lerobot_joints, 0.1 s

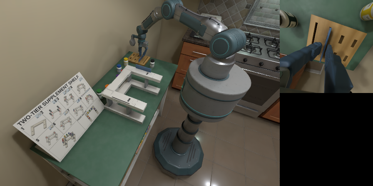R joints 27 78 57 0 46 61, 656 -324 65, 0 0 -100, 100 4 0, 15. Torso joints 434. Base. Camera 124 814 844, 29 -63 -72, -89 -45 4
{"j1.pos": 27.3, "j2.pos": 77.6, "j3.pos": 56.7, "j4.pos": -0.5, "j5.pos": 45.6, "j6.pos": 60.5, "grip.pos": 17, "t1.pos": 434.3, "forward.pos": 0.0, "left.pos": 0.0, "turn_left.pos": 0.0}

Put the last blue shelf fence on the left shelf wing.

{"j1.pos": 27.4, "j2.pos": 79.8, "j3.pos": 55.3, "j4.pos": -0.5, "j5.pos": 44.6, "j6.pos": 60.5, "grip.pos": 17, "t1.pos": 434.3, "forward.pos": 0.0, "left.pos": -0.2, "turn_left.pos": 0.0}
